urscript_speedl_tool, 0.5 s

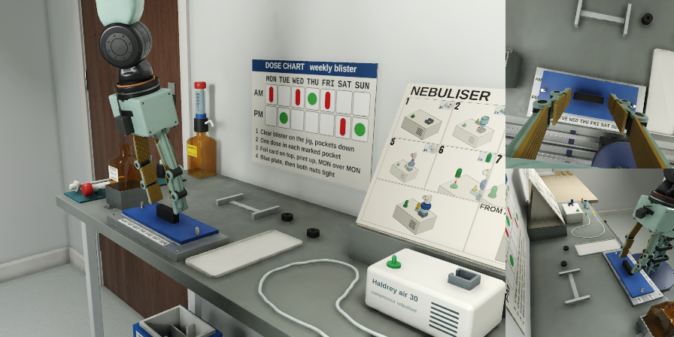R -191 325 1028, 16 97 16, 70 0 -72, 84. Camera 408, 0 24 97, 100 0 0

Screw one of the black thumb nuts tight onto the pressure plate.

speedl(in_tool([0.032, 0.025, -0.055, 0.01, -0.03, -0.30]), a=5)
rq_move(189)
